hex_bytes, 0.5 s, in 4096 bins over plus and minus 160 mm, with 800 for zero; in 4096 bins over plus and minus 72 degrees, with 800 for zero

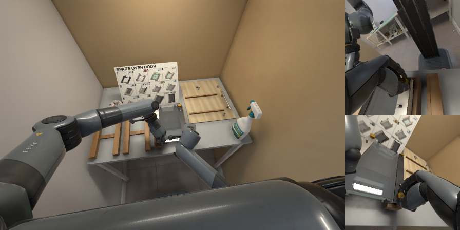R 82 710 347, 0 100 0, 20 0 98, 12, tips 17 32 124, 25 62 125, 6 59 124, -14 43 56. L -85 710 326, 0 100 0, -68 0 73, 13, tips 17 -32 123, 25 -62 125, 6 -61 123, -14 -43 57. Base. Camera 760, 0 82 57, 100 0 0

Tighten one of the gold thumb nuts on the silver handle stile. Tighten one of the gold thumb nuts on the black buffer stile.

800800800800800800C427CF6F68388108B981D80089E81E7FE800819800800800800800800C737FB8DC838809761822800787823800800800800800800
